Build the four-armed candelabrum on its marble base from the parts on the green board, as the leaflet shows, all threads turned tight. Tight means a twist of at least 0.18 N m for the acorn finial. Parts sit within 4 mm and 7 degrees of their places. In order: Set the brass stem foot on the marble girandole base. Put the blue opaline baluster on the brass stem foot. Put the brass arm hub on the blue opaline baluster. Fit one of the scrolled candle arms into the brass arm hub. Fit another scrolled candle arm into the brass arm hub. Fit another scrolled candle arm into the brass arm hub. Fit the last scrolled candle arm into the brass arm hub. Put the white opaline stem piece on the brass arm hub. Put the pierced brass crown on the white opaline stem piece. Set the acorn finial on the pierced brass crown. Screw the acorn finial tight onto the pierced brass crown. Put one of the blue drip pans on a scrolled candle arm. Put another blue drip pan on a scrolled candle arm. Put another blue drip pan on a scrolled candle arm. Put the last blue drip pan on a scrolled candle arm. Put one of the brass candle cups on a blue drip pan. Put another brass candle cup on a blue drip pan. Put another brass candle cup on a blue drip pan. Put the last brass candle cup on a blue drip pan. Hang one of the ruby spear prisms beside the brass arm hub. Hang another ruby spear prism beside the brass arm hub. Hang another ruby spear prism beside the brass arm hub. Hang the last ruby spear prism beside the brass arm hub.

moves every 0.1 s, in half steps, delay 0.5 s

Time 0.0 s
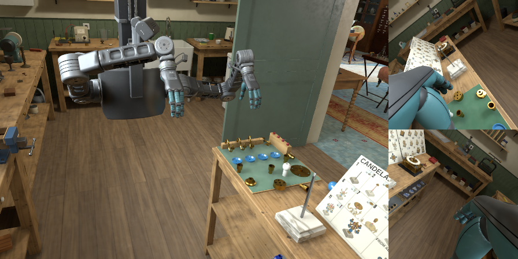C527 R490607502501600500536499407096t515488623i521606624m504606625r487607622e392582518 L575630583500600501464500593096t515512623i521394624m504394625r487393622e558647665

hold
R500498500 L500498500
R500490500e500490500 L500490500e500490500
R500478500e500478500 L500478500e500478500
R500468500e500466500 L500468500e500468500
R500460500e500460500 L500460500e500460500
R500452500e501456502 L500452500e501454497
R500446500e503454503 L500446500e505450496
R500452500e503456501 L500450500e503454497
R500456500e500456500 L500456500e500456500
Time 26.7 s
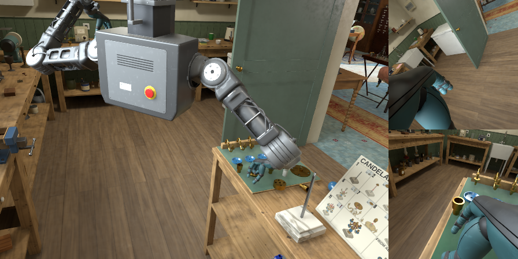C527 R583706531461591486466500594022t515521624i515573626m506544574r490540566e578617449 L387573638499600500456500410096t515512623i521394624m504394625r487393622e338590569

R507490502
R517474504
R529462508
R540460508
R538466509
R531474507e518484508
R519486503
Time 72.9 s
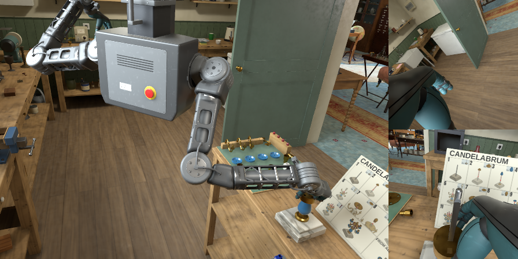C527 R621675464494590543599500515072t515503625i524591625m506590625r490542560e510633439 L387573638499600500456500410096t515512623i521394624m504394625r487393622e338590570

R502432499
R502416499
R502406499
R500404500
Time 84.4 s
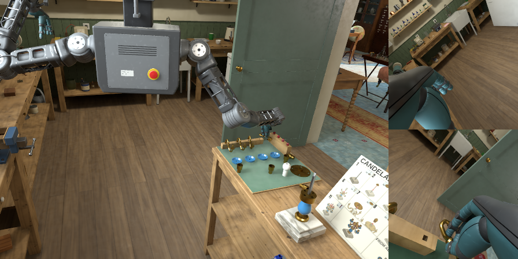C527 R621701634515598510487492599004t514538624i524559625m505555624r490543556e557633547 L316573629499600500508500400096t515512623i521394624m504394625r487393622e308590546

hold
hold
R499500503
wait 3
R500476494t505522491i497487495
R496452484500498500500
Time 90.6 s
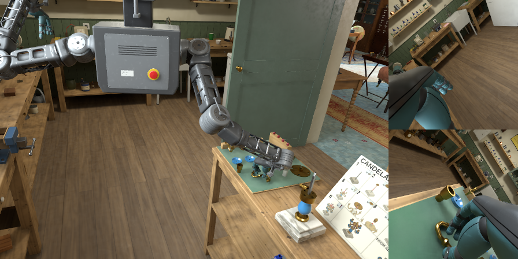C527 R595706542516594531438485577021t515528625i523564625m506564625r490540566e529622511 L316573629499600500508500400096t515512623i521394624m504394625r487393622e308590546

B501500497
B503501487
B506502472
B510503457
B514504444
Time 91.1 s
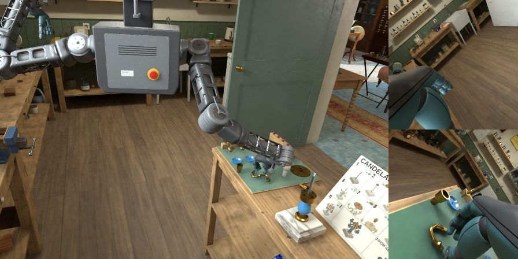C527 R595702542516594531438485577020t515529625i523564625m506564625r490540566e527621510 L316573629499600500508500400096t515512623i521394624m504394625r487393622e308590546

B516506434
B517507427
B518508424
B517509424
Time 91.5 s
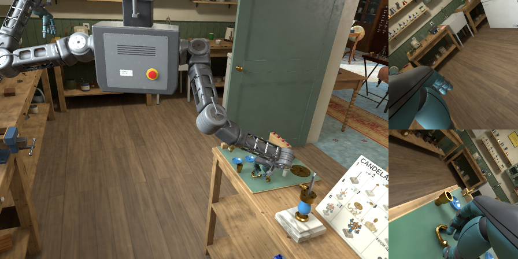C527 R594702535517594530442485580020t515529625i523564625m506564625r490540566e525621508 L319573638499600500502500400096t515512623i521394624m504394625r487393622e307591552

B516510427
B514510433
B512509442
B509507454
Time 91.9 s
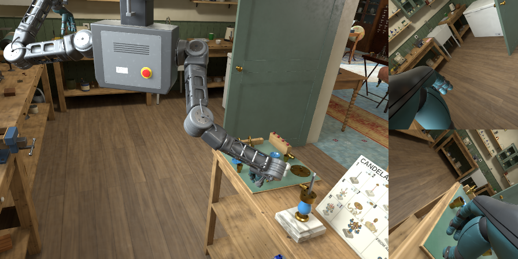C527 R584703514523594526459485590020t515529625i523564625m506564625r490540566e513621501 L334573668499600499483499401096t515512623i521394624m504394625r487393622e306590584

B505505468
B502503483
hold
hold
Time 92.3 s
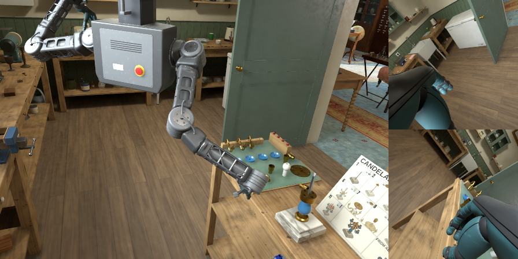C527 R568702494528594521478485596020t515529625i523564625m506564625r490540566e495621496 L354573695499600500463499407096t515512623i521394624m504394625r487393622e310590620

hold
hold
hold
R501500504m500501500
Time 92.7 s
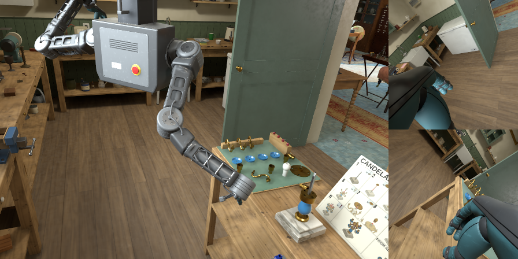C527 R560702487529594519486485598020t515529625i523564625m506564625r490540566e486621494 L364573705499600500456499410096t515512623i521394624m504394625r487393622e314590637

R502496527499502503500t500494500i500506500m500507500
R505490558498502505500
R509486589497504508500
R511484610495504510500
R511480622496506512500
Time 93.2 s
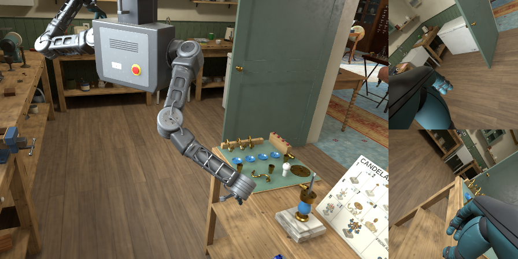C527 R560702487529594519486485598020t515529625i523564625m506564625r490540566e486621494 L364573704499600500456500410096t515512623i521394624m504394625r487393622e314590636

R513478626496506512500
R515480625496506512500
R515480625497506510500
R512480624497506510500
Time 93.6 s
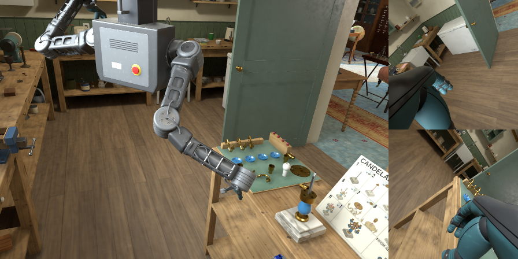C527 R561701497526595516488486598031t515524625i523570625m506570625r490540566e481622496 L364573704499600500456500410096t515512623i521394624m504394625r487393622e314590636

R512480624496506512500
R515478625496504512500
R514478623496504512500
R512480624498506511500
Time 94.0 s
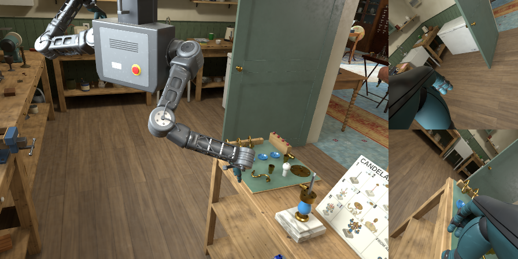C527 R564697523518598512493490599032t515524625i523570625m506571626r490540566e477623499 L364573704499600500456500410096t515512623i521394624m504394625r487393622e314590636

R514480623498506511500e562526510
R514480617498506511500e581510494
R511482605496504512500e582510500
R507486583497504510500e560516515
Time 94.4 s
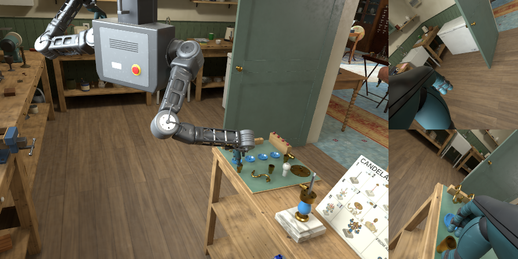C527 R566693549511599508498492600032t515524625i523570625m506571626r490540566e481627501 L364573704499600500456500410096t515512623i521394624m504394625r487393622e314590636

R504490561
R503496531501502502500
hold
R500500500
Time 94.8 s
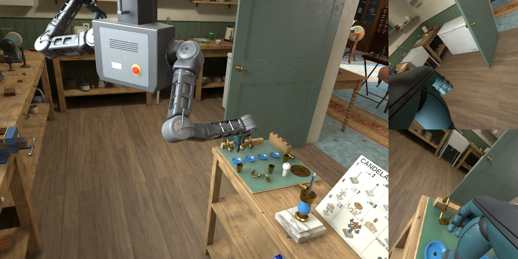C527 R569689574503600505502495600032t515524625i523570625m506571626r490540566e494632502 L364573704499600500456500410096t515512623i521394624m504394625r487393622e314591636

hold
R498504501
R491520504
R483540507501500502500
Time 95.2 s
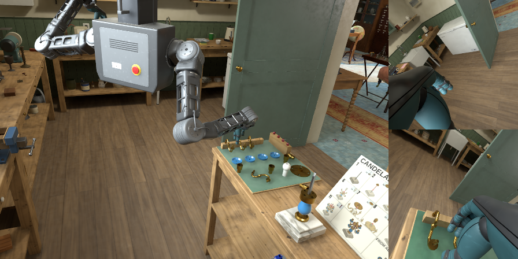C527 R570686587498600504505496600032t515524625i523570625m506571626r490540566e504635505 L364573704499600500456500410096t515512623i521394624m504394625r487393622e314590636

R481550507
R486548508
R491542506
R494534502
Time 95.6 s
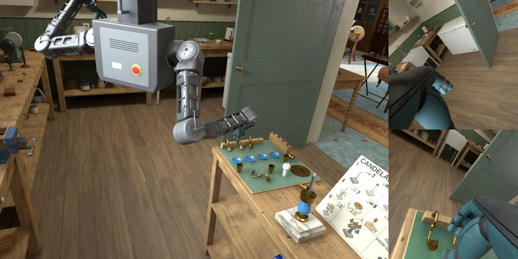C527 R570687587498600504505496600032t515524625i523570625m506571626r490540566e503635505 L364573704499600500456500410096t515512623i521394624m504394625r487393622e314590636

R498520501
hold
hold
hold
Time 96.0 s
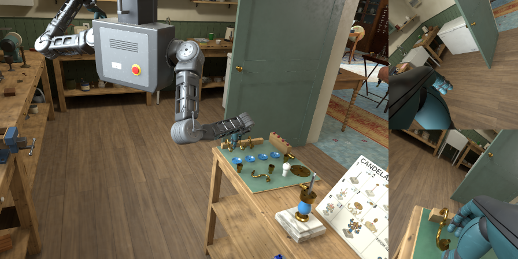C527 R566696589497600504505496600032t515524625i523570625m506571626r490540566e501636507 L364573704499600500456500410096t515512623i521394624m504394625r487393622e314590636

R502498499502500499500t500508500i500495500m500495500
hold
Rt500508500i500495500m500495500
Rt500502499i500495500m500494500
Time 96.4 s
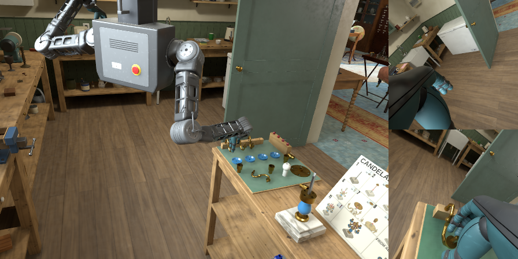C527 R566700589498600504505496600032t515524625i523570625m506571626r490540566e501637508 L364573704499600500456500410096t515512623i521394624m504394625r487393622e314590636

Ri500495500m500495500
Ri500495500m500494500
Ri500499500m500494500
Ri500499500m500499500
Rt501510498i499496499m500497498r500500499
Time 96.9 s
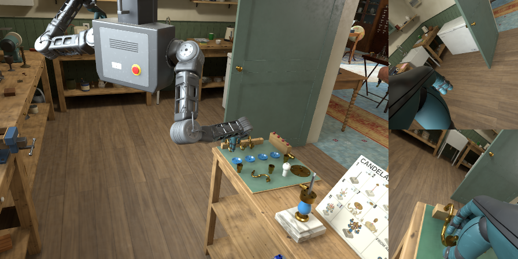C527 R566700589498600505505495600021t515530625i523565625m506566626r490540566e501637508 L364573704499600500456500410096t515512623i521394624m504394625r487393622e314590636

Rt501516495i499493497m500494496r500500497
Rt501515496
Rt501515496i499492498m500493497r500500497
Rr500500497
hold
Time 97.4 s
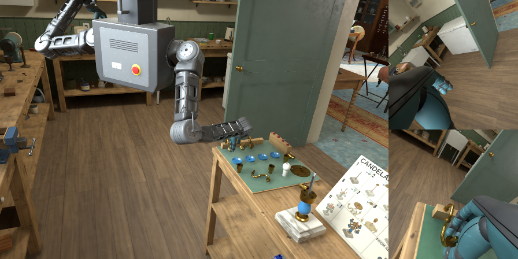C527 R566700589498600505505495600017t515529624i524561626m506560626r490540566e501637508 L364573704499600500456500410096t515512623i521394624m504394625r487393622e314590636

Rr500500497
R500498500
R500492500503500501500t502516495i498492497m500492497r500501497
R500488500
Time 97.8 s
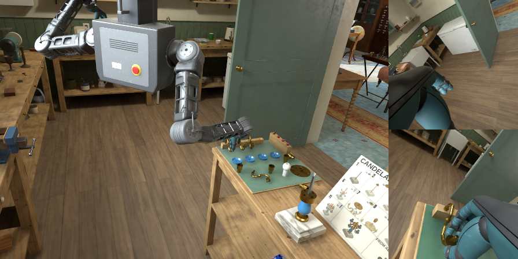C527 R566700589498600505505495600014t515531624i524561625m506560625r490540562e501637508 L364573704499600500456500410096t515512623i521394624m504394625r487393622e314590636

R500488500i498491497r500501498
R500488500t502517495r500501499
R500488500m499491496
R502488499t502519493i498490496m499490495r499501499
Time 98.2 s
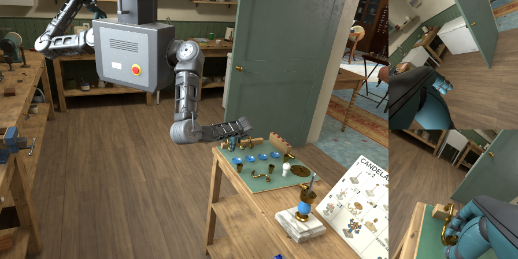C527 R566700589498600505505495600014t515531624i524560626m506560625r490541559e501637508 L364573704499600500456500410096t515512623i521394624m504394625r487393622e314590636

R502488499t502519493i498489496
R500486500
R500486500
R500490500
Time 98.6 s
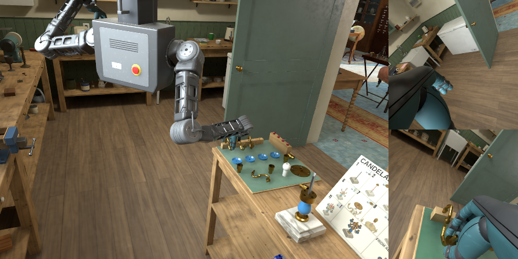C527 R566697589497600506505494600014t515531624i524561626m507560626r490542557e501637507 L364573704499600500456500410096t515512623i521394624m504394625r487393622e314590636

hold
hold
hold
R500474496
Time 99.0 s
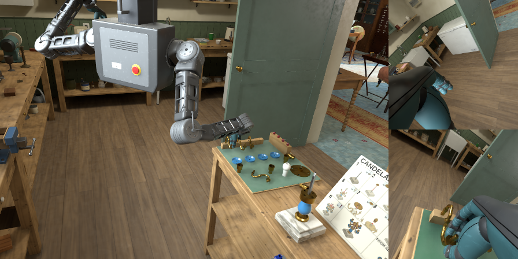C527 R566695589497600506505494600013t515532624i524561626m506560625r489543556e501636507 L364573704499600500456500410096t515512623i521394624m504394625r487393622e314590636

R508448488500502500500e498492490
R538434470500516500500
R568438454500530500500
R583442438500536500500
R584444429498538501500
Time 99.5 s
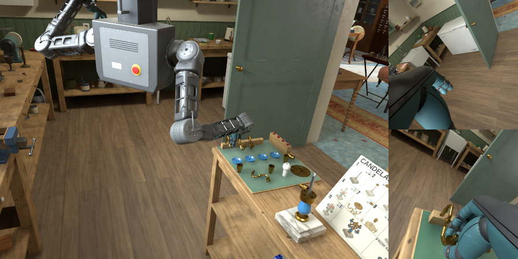C527 R566694589497600506505494600013t515532624i524561626m506560625r489543556e501636506 L364573704499600500456500410096t515512623i521394624m504394625r487393622e314590636

R578444420498538501500
R572444414500538500500
R565446408498538501500
R559448404497538499500
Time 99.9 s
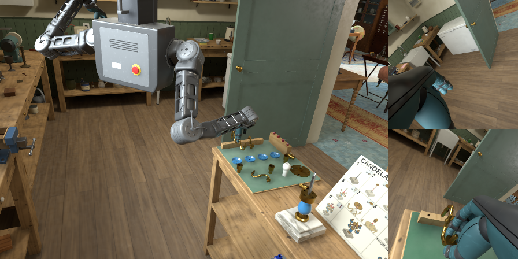C527 R573682584498600506515494599013t515532624i524561626m506559625r489543556e501634504 L363573704499600500456500410096t515512623i521394624m504394625r487393622e314590636

R553448400497538499500
R545452395498536501500
R539458390498534501500
R533466386497534499500
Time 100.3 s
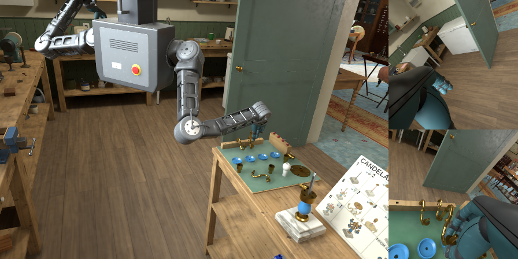C527 R590671567499600506541495591013t515532624i524561626m506559625r489543556e503632502 L364573704499600500456500410096t515512623i521394624m504394625r487393622e314590636

R524476381498536501500
R518484377498534501500
R511492375498534501500
R505496376500534500500
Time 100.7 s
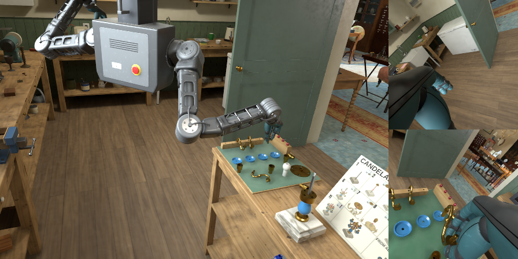C527 R601660546500600505564496577013t515532624i524561626m506559625r489543556e503628498 L363573704499600500456500410096t515512623i521394624m504394625r487393622e314590636

R499500376498532501500
R492500376498532501500
R486500377498532501500
R480500377498532501500e488508507
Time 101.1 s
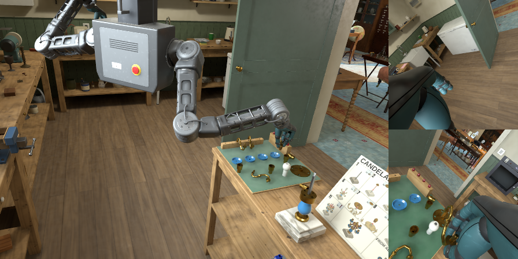C527 R606654522501600504581497558013t515532624i524561626m506559625r489543556e501625495 L364573704499600500456500410096t515512623i521394624m504394625r487393622e314591636

R474498377498530501500e494516513
R469500383498530501500t501518494
R463504388498530501500
R463510399498526501500e493502503
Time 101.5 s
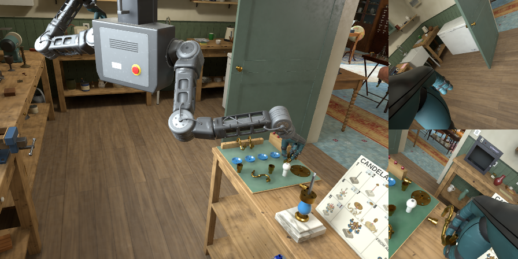C527 R606654496501600503593498538013t515532624i524561626m506559625r489543556e498623494 L364573704499600500456500410096t515512623i521394624m504394625r487393622e314590636

R478522431498516501500e508518514
R496532467e515520516
R505524490
R501510497
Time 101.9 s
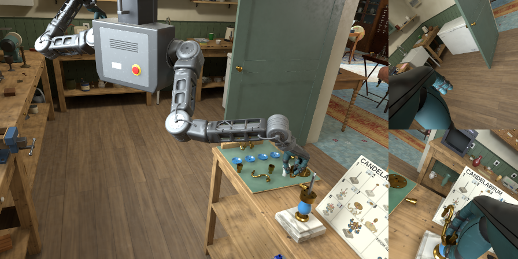C527 R601654471501600503599499516013t515532624i524561626m506559625r489543556e496624494 L364573704499600500456500410096t515512623i521394624m504394625r487393622e314591636

hold
hold
hold
hold
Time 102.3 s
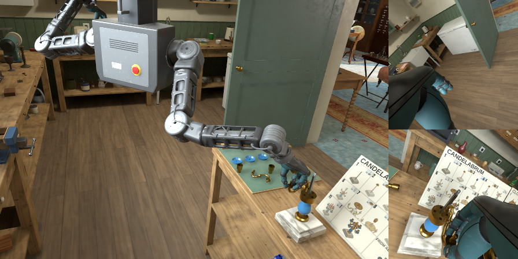C527 R596658456501600502600499504013t515532624i524561626m506559625r489543556e496626496 L364573704499600500456500410096t515512623i521394624m504394625r487393622e314591636

R500500500501500497500
R501502497503498497500
R500504496504496499500
R501506497
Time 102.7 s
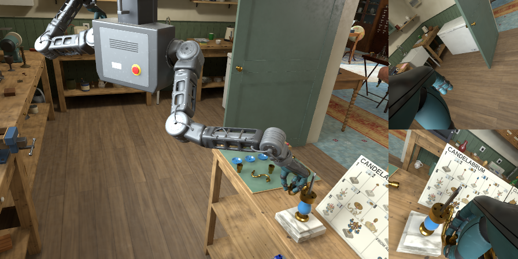C527 R596660455501600502600499504013t515532624i524561626m506559625r489543556e497626496 L364573704499600500456500410096t515512623i521394624m504394625r487393622e314590636

R500510500502500499500
R498512501
R500508500
hold
hold
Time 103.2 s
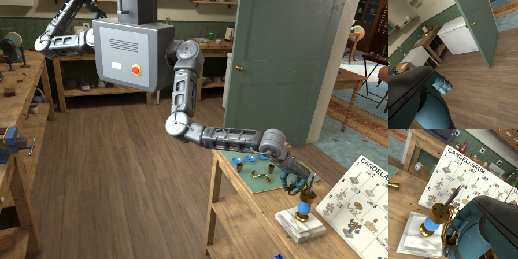C527 R596660455502600503600498505013t515532624i524561626m506559625r489543556e497626496 L363573704499600500456500410096t515512623i521394624m504394625r487393622e314590636

Rt500518494
hold
R500502500
R500506500
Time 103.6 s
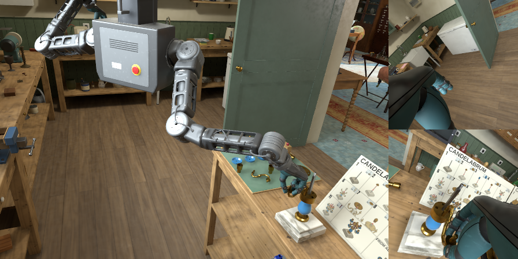C527 R596662455502600504600498505013t515532624i524561626m506559625r489543556e497627497 L363573704499600500456500410096t515512623i521394624m504394625r487393622e314590636

R500510500
R500510500
R500510500
R500510500
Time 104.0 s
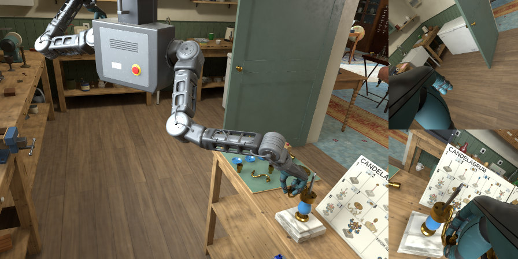C527 R596663455502600504600498505013t515532624i524561626m506559625r489543556e497627497 L364573704499600500456500410096t515512623i521394624m504394625r487393622e314590636

R500510500
R500510500
R500512500
R500510500
